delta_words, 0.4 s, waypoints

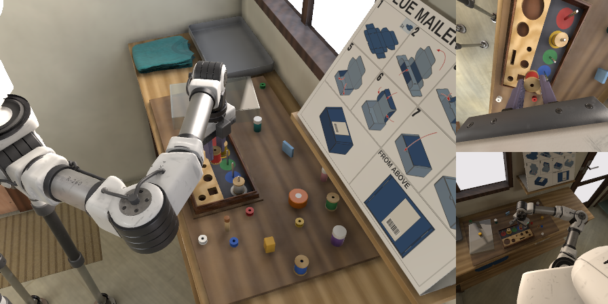R -53 745 743, 0 100 0, 68 0 74, 30. Base. Camera 877, -2 71 70, 100 3 0

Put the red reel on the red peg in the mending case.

R left 2 down 10 away 146 tipaway 0 close 7 B500500500
